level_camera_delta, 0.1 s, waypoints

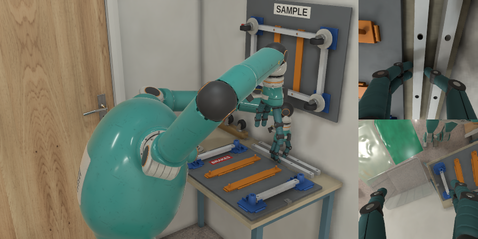R 260 500 1117, 0 100 0, -20 0 98, 126, tips 0 -75 146, 12 74 147, -12 74 147. L 439 870 1645, -2 100 -1, 84 3 55, 23, tips 0 20 145, 12 -19 147, -12 -19 147. Base. Camera 1691, -1 38 93, 100 3 0

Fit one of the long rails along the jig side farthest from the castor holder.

R500500500500500500500 L500501500500500499488t500490497i500507498m500508498 B501501500
